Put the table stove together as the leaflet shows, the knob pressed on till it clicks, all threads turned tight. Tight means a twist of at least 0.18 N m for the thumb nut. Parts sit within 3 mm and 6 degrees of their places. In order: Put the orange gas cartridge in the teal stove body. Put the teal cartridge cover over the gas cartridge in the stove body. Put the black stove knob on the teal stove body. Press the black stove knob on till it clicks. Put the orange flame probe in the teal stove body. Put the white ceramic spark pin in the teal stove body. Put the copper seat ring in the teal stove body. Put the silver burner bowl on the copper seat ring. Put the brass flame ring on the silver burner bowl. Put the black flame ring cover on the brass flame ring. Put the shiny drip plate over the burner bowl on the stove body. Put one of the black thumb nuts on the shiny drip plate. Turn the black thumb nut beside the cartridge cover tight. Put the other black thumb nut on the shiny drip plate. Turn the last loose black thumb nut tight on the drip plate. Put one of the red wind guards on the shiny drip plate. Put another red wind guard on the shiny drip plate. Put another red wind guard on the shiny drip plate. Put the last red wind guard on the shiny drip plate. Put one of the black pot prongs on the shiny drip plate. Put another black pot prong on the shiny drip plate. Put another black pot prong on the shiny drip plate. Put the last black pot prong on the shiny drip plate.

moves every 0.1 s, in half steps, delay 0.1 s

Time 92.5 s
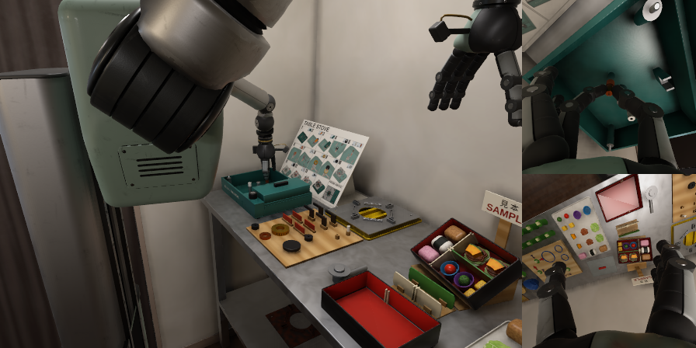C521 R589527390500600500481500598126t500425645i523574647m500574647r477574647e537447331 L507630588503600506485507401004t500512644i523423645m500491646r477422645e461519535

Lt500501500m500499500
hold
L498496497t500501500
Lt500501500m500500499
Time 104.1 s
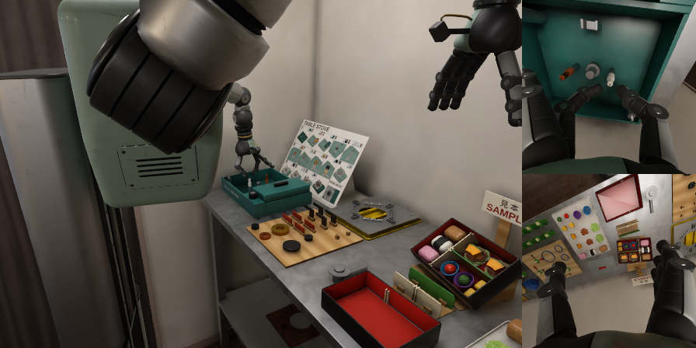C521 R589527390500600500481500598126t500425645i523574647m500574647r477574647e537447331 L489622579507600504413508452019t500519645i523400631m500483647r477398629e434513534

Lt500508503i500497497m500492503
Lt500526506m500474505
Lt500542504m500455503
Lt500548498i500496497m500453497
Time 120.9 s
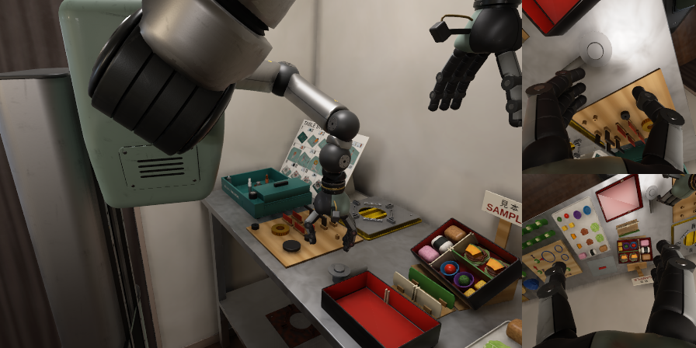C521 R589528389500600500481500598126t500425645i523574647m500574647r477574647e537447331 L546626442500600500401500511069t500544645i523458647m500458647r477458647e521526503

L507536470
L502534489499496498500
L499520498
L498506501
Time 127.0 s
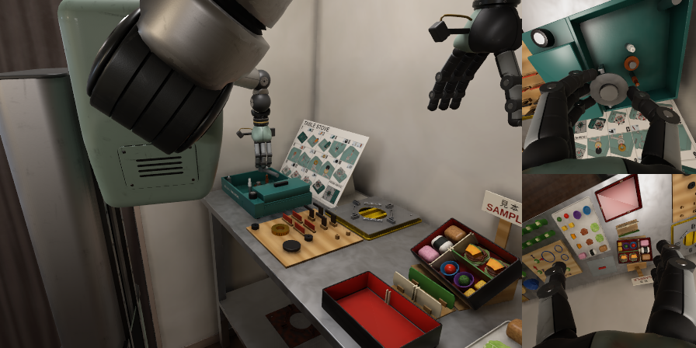C521 R589527390501600500481500598126t500425645i523574647m500574647r477574647e537447331 L500609576500600499493501600051t500535645i523475646m500466646r477474646e444512535

L480544551503518501500
L489560524503510501500
L497556507
L497542499
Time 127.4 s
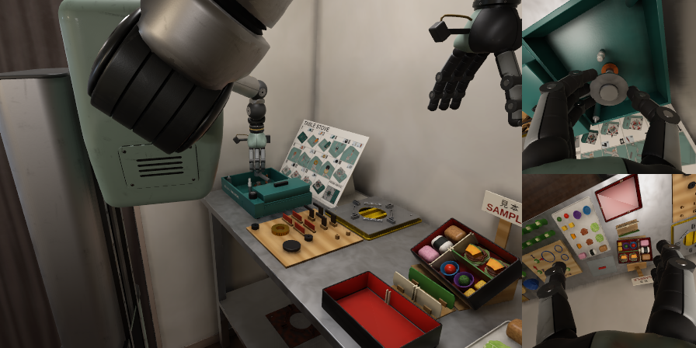C521 R589527390500600500481500598126t500425645i523574647m500574647r477574647e537447331 L498621584500600500502500600051t500535645i523475646m500466646r477474647e451515536

L498520497
hold
hold
hold
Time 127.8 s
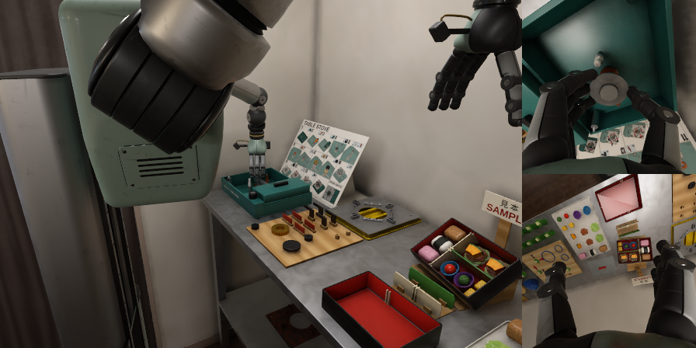C521 R589527390500600500481500598126t500425645i523574647m500574647r477574647e537447331 L497624584500600500502500600051t500535645i523475646m500466646r477474647e452516536

hold
hold
L501496497
hold
L500496496
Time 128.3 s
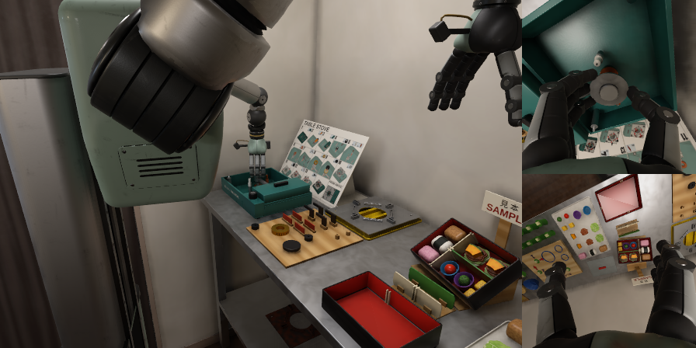C521 R589527390500600500481500598126t500425645i523574647m500574647r477574647e537447331 L498623584500600500502500600051t500535645i523475646m500466646r477474647e452516536

hold
hold
hold
L499498498499500498500
L497502499497502495500
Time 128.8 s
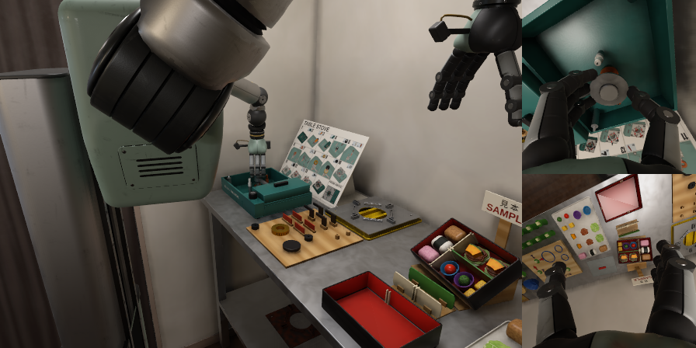C521 R589527390500600500481500598126t500425645i523574647m500574647r477574647e537447331 L498624584500600500502500600051t500535645i523475646m500466646r477474647e452516536

L497504499
L496506498499502498500
L498508497
L498508497
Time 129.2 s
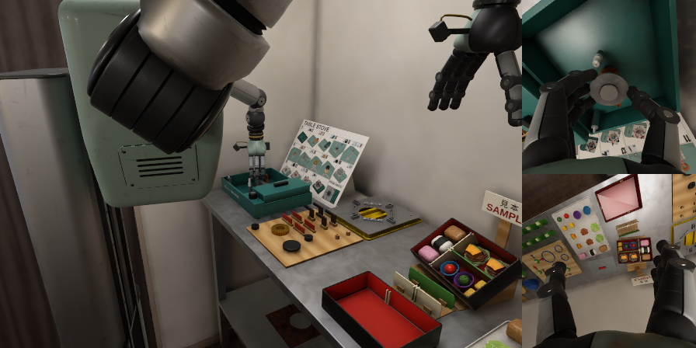C521 R589527390500600500481500598126t500425645i523574647m500574647r477574647e537447331 L498626584502600498503501600051t500535645i523475646m500466646r477474647e452516536

L499508498
L499508498
L498508497
L498508497500500500500
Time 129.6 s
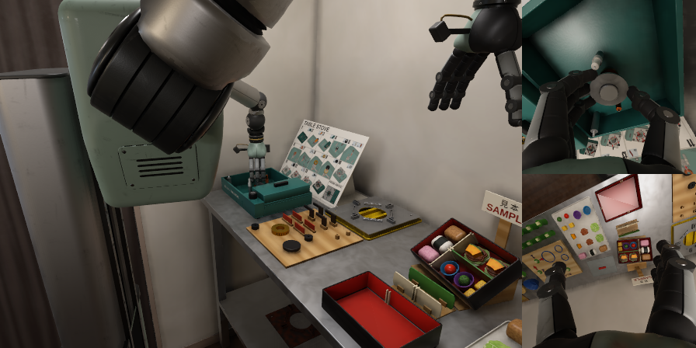C521 R589527389500600500481500598126t500425645i523574647m500574647r477574647e537447331 L498628584502600498503502600051t500535645i523475646m500466646r477474647e454517536

L498504497
L499500498
hold
hold
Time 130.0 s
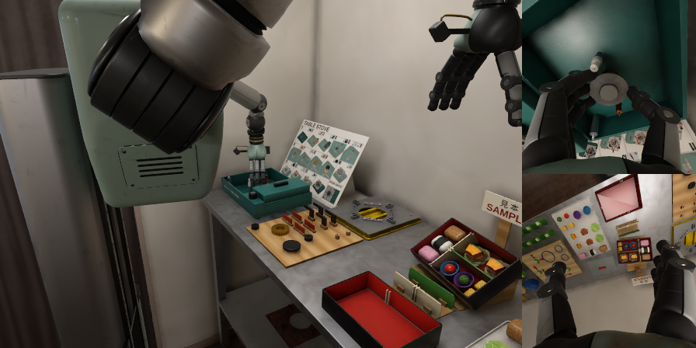C521 R589527389500600500481500598126t500425645i523574647m500574647r477574647e537447331 L498629584502600498503502600051t500535645i523475646m500466646r477474647e455518536

Lt500482496i500509498m500511498r500510497
Lt500494499i500503499m500504499r500503499
L498494497t500501500i500499500m500499500r500499500
hold
Lt500501500m500499500r500499500
Li500499500
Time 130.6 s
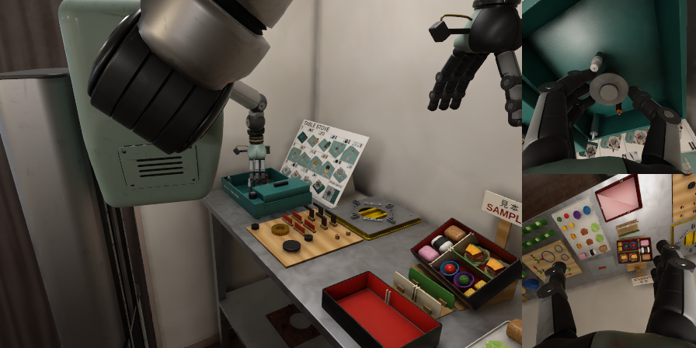C521 R589527390500600500481500598126t500425645i523574647m500574647r477574647e537447331 L498629584502600498503502600055t500537645i523473647m500464647r477472647e454517536

Lt500502500i500497500m500497500r500497500
L499494498t500507500i500490500m500494500r500491500
L498476497t500511500i500484500m500491500r500485500
L498456494t500508500i500487500m500494500r500488500
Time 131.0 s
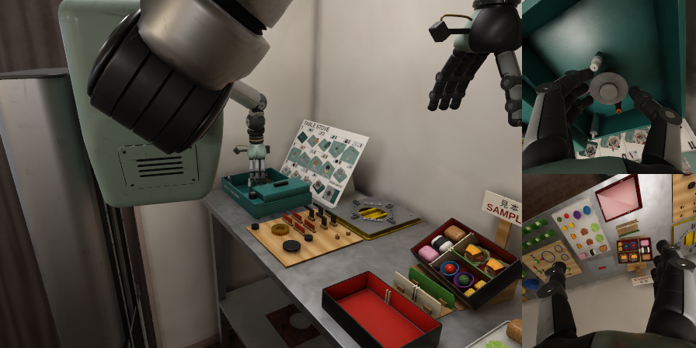C521 R589527390500600500481500598126t500425645i523574647m500574647r477574647e537447331 L498627584502600498503502600065t500542645i523465647m500459647r477464647e453517536

L500444486t500503500m500497500
L504440469t500499500m500501500
L510450439
L516466411
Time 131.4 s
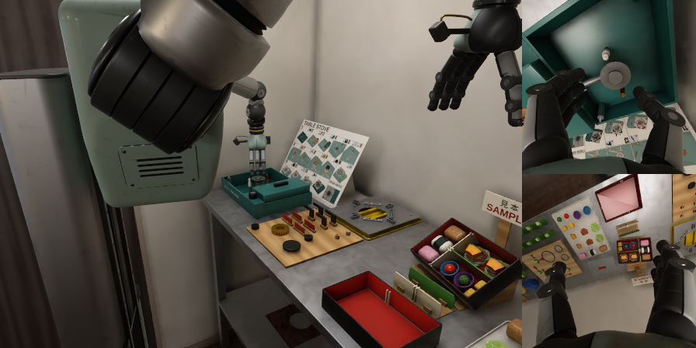C521 R589527390500600500481501598126t500425645i523574647m500574647r477574647e537447331 L499616577502600499503501600071t500545645i523458647m500457647r477458647e445513535

L521478389
L526484374499498503500
L527488371
L527494371
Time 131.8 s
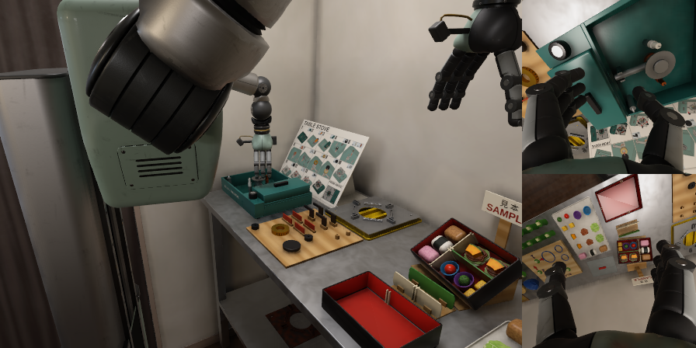C521 R589527389500600500481500598126t500425645i523574647m500574647r477574647e537447331 L504612555501600499503500600070t500545645i523458647m500457647r477458647e439511535

L524498378500500500500
L522502383
L522514386
L522530383500498500500
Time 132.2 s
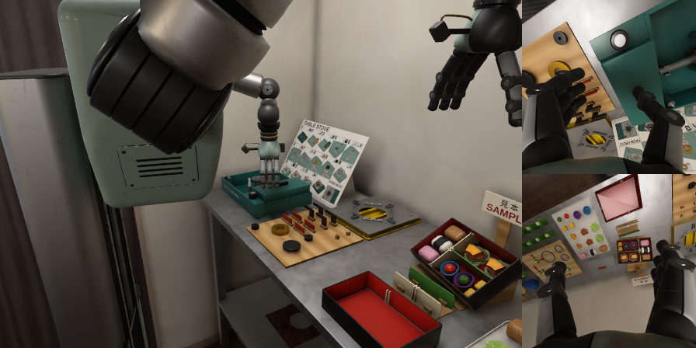C521 R589527389500600500481500598126t500425645i523574647m500574647r477574647e537447331 L510613526501600500502500600070t500545645i523458647m500457647r477457647e442512535

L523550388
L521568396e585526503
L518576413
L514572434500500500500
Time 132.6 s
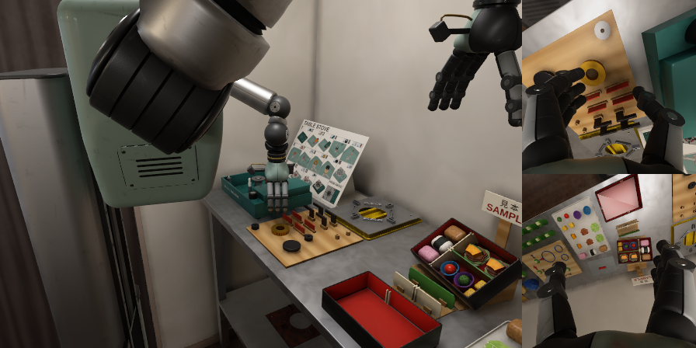C521 R589527389500600500481500598126t500425645i523574647m500574647r477574647e537447331 L515627504500600500501500600070t500545645i523458647m500457647r477457647e459517536

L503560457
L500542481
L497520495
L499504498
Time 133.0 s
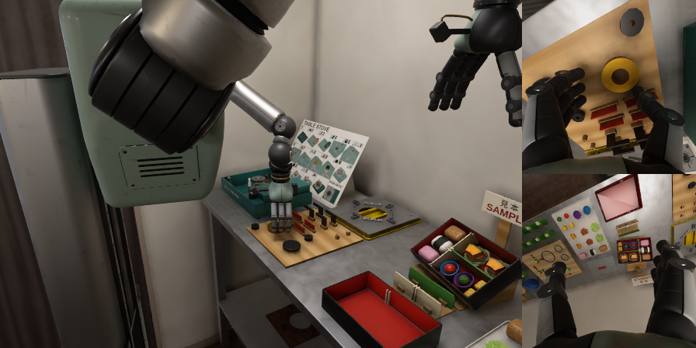C521 R589527390500600500481500598126t500425645i523574647m500574647r477574647e537447331 L515637499500600500501500600070t500545645i523458647m500457647r477457647e466522534

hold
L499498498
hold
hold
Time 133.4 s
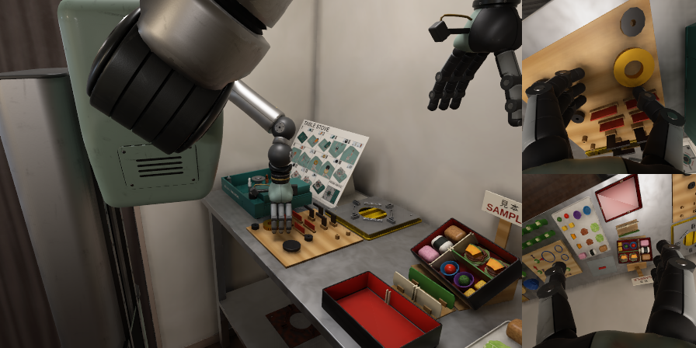C521 R589527389500600500481500598126t500425645i523574647m500574647r477574647e537447331 L515637499500600500501500600070t500545645i523458647m500457647r477457647e466522534

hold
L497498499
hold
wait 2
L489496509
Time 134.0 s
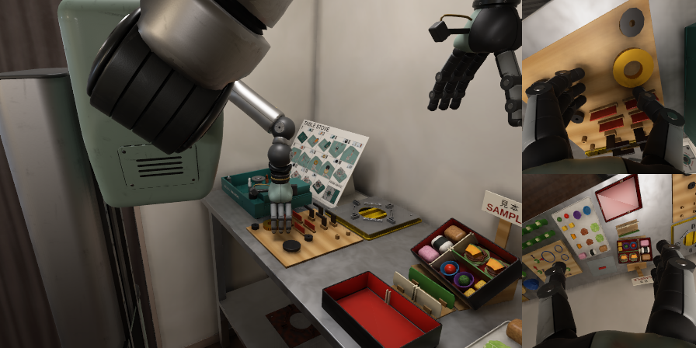C521 R589527390500600500481500598126t500425645i523574647m500574647r477574647e537447331 L515637499500600500501500600070t500545645i523458647m500457647r477457647e466522535

L480492520
L471494528
L470498531499500498500
L476502525
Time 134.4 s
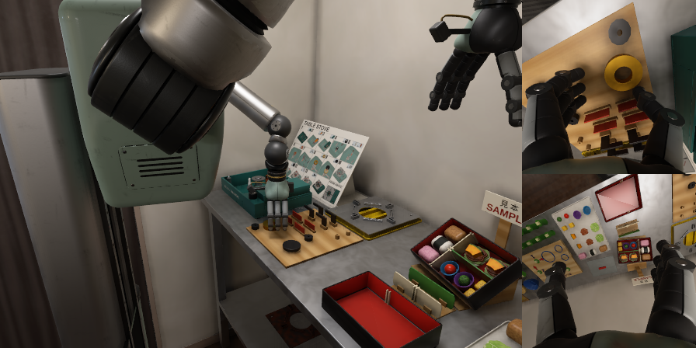C521 R589527390500600500481500598126t500425645i523574647m500574647r477574647e537447331 L511637504500600499501501600070t500545645i523458647m500457647r477457647e458520535

L485502517
L493502507
hold
hold
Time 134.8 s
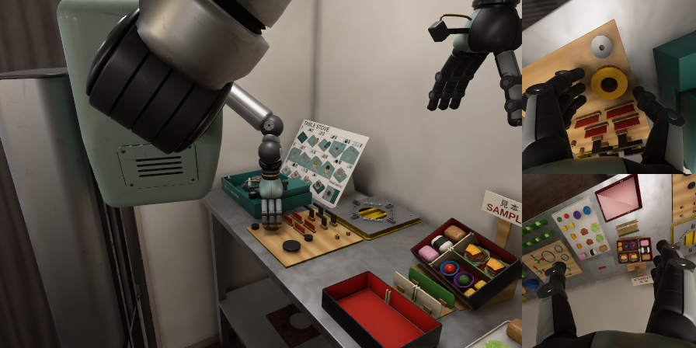C521 R589527389500600500481500598126t500425645i523574647m500574647r477574647e537447331 L508638508501600499501501600070t500545645i523458647m500457647r477457647e456519536

L499496498500500500500
hold
L498500497
L498510497
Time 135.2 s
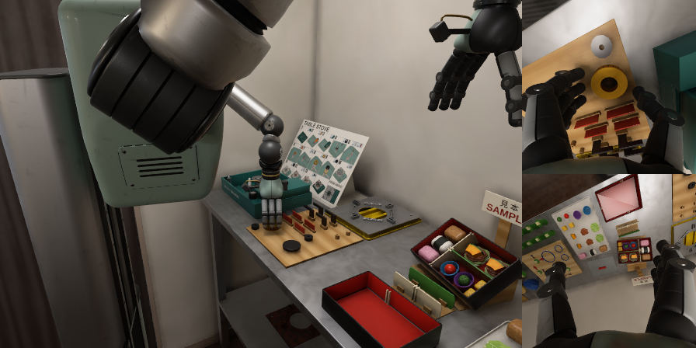C521 R589527390500600500481500598126t500425645i523574647m500574647r477574647e537447331 L508637508501600499501501600070t500545645i523458647m500457647r477457647e456519536

L499518498
L499518498
L499514498
L499506498500500500500
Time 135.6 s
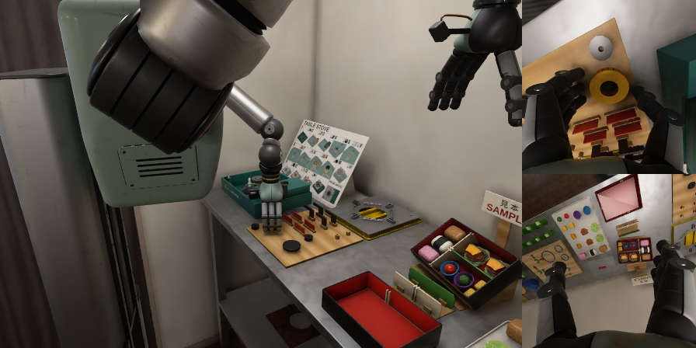C521 R589527390500600500481500598126t500425645i523574647m500574647r477574647e537447331 L508641507500600499501501600070t500545645i523458647m500457647r477457647e458521535

hold
hold
hold
Lt500496500i500503500m500504500r500503500
Lt500495500i500505500m500505500r500505500
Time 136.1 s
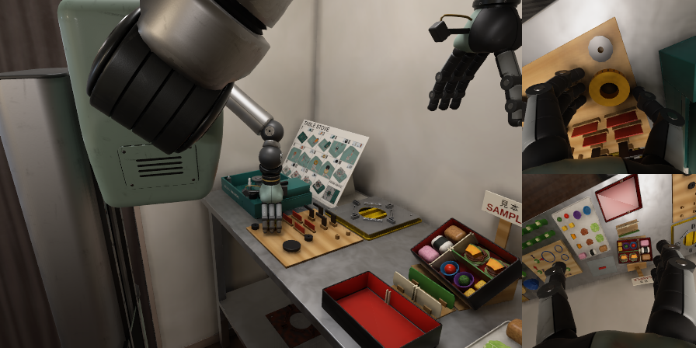C521 R589527389500600500481500598126t500425645i523574647m500574647r477574647e537447331 L508642507500600499501501600068t500544645i523458647m500458647r477458647e458521535

Lt500495500m500505500
Lt500495500i500505500m500505500r500505500
Lt500495500i500505500m500505500r500505500
Lt500495500i500505500m500505500r500505500
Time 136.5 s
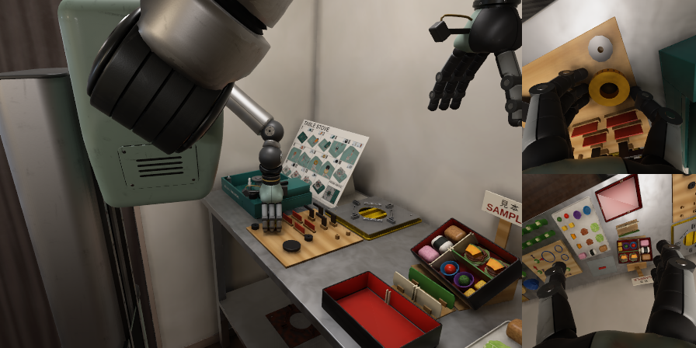C521 R589527390500600500481500598126t500425645i523574647m500574647r477574647e537447331 L508642507500600499501501600057t500539645i523464647m500464647r477464647e458521535

Lt500495500i500505500m500505500r500505500
Lt500501500i500505500m500500499r500505500
Lt500501500i500505500m500499500r500505500
Li500505500r500505500
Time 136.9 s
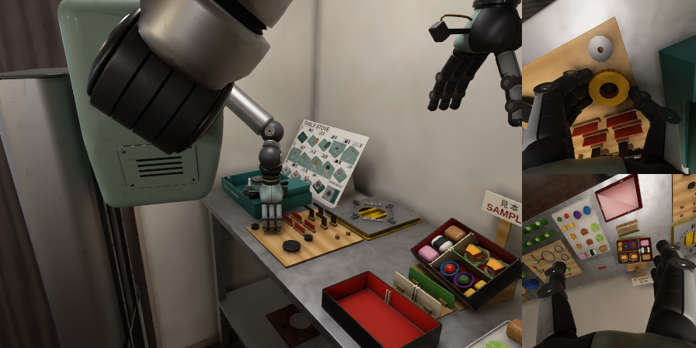C521 R589527390500600500481500598126t500425645i523574647m500574647r477574647e537447331 L508642507500600499501501600056t500538645i523469647m500464646r477469647e458521535

Li500505500r500505500
Li500505500r500505500
Li500505500r500501500
Li500505500
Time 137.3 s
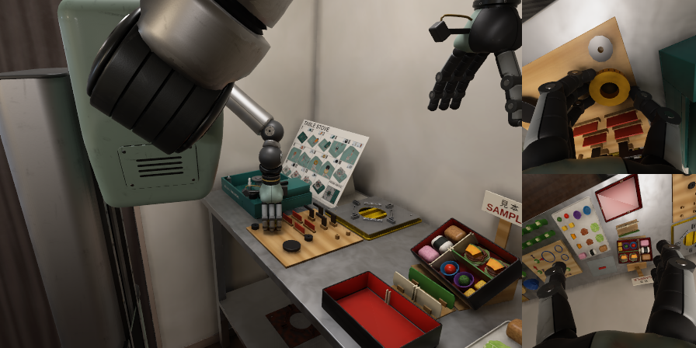C521 R589527389500600500481500598126t500425645i523574647m500574647r477574647e537447331 L508642507500600499501501600057t500539645i523474647m500464647r477473647e458521535

Lt500496499i500502499m500502499r500503499
Lt500487498i500505498m500506499r500507498
Lt500479495i500508497m500510498r500511497
Lt500477495i500511497m500510499r500511497
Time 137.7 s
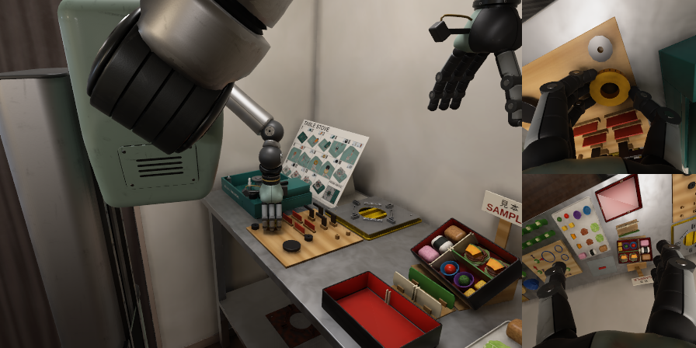C521 R589527390500600500481500598126t500425645i523574647m500574647r477574647e537447331 L508642508500600499501501600053t500537645i523475646m500466646r477474646e458521535

Lt500478494i500513496m500512498r500512497
Li500513497
hold
hold
L499472498
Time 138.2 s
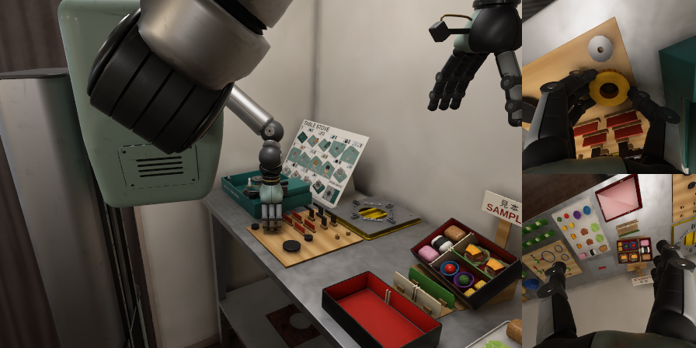C521 R589527390500600500481500598126t500425645i523574647m500574647r477574647e537447331 L508642507500600499501501600051t500535644i523476647m500466646r477475646e458521535

L498442501
L497414514
L492400529
L490404551500498500500
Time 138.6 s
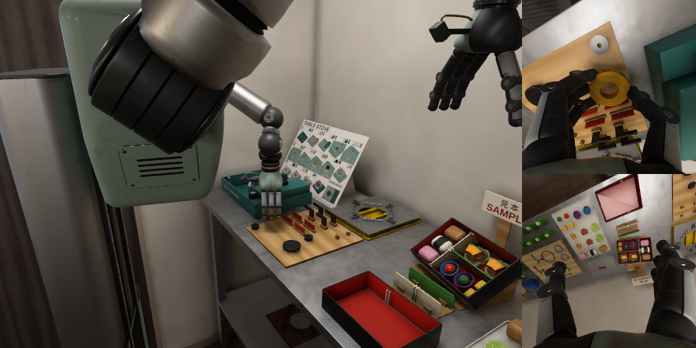C521 R589527389500600500481500598126t500425645i523574647m500574647r477574647e537447331 L508625511501600499501501600051t500535644i523476647m500466646r477475646e449515536

L487424572
L485448598498496501500
L482468616
L480480624501496502500e481498496
